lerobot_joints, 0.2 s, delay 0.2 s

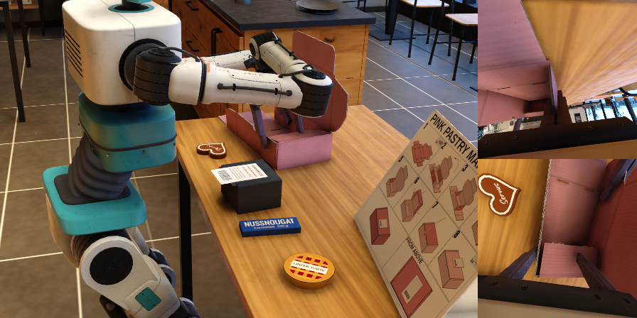R joints 80 19 -84 105 69 -94 -8, 452 -29 872, 23 -1 -97, 97 2 23, 100. L joints 48 23 -21 50 89 -92 94, 576 144 837, 0 -85 -53, 100 0 -1, 3. Torso joints 323. Base. Camera -295 -1344 1511, 39 82 -43, 91 -42 1
{"right_j1.pos": 80.5, "right_j2.pos": 18.9, "right_j3.pos": -83.9, "right_j4.pos": 104.5, "right_j5.pos": 68.5, "right_j6.pos": -94.2, "right_j7.pos": -7.7, "right_grip.pos": 78, "left_j1.pos": 48.2, "left_j2.pos": 23.0, "left_j3.pos": -21.3, "left_j4.pos": 50.3, "left_j5.pos": 89.3, "left_j6.pos": -92.0, "left_j7.pos": 93.9, "left_grip.pos": 2, "t1.pos": 322.8, "forward.pos": 0.0, "left.pos": 0.0, "turn_left.pos": 0.0}

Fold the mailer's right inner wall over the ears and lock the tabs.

{"right_j1.pos": 80.6, "right_j2.pos": 23.4, "right_j3.pos": -85.2, "right_j4.pos": 105.9, "right_j5.pos": 73.8, "right_j6.pos": -92.1, "right_j7.pos": -36.1, "right_grip.pos": 78, "left_j1.pos": 48.0, "left_j2.pos": 22.7, "left_j3.pos": -21.4, "left_j4.pos": 49.6, "left_j5.pos": 89.2, "left_j6.pos": -91.8, "left_j7.pos": 93.1, "left_grip.pos": 0, "t1.pos": 322.3, "forward.pos": -0.1, "left.pos": -0.1, "turn_left.pos": 0.0}
